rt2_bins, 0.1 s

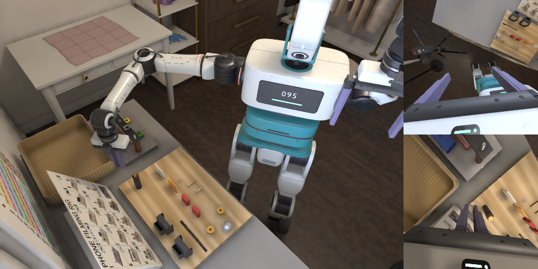R 390 -571 128, 0 0 -100, -15 99 0, 14. L 325 183 536, 0 0 -100, 0 -100 0, 128. Base. Camera 915 -40 1052, -63 -22 -75, -32 95 -1

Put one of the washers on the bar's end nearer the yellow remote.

0 114 116 131 128 128 128 236 128 128 128 128 128 128 0 128 128 128
